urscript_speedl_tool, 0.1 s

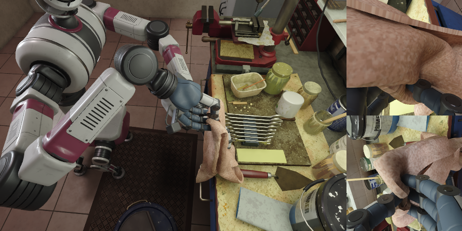R 93 417 277, 71 70 -6, -70 71 6, 3, tips 0 -10 144, 23 5 145, 0 10 147, -23 6 145. L 162 616 287, 48 26 -84, -34 93 10, 6, tips 0 9 142, 23 -10 145, 0 -15 146, -23 -9 145. Camera 1538, 0 83 56, 100 0 0

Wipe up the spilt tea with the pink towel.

speedl(in_tool([-0.007, 0.121, 0.008, 0.00, 0.00, 0.00]), a=5) # right
rq_move(255) # right
set_thumb([0.000, 0.000, 0.000]) # right
set_index([0.000, 0.000, 0.000]) # right
set_middle([0.000, 0.000, 0.000]) # right
set_ring([0.000, 0.000, 0.000]) # right
speedl(in_tool([0.021, 0.092, -0.012, 0.17, 0.00, 0.56]), a=5) # left
rq_move(255) # left
set_thumb([0.000, 0.000, 0.000]) # left
set_index([0.000, 0.000, 0.000]) # left
set_middle([0.000, 0.000, 0.000]) # left
set_ring([0.000, 0.000, 0.000]) # left
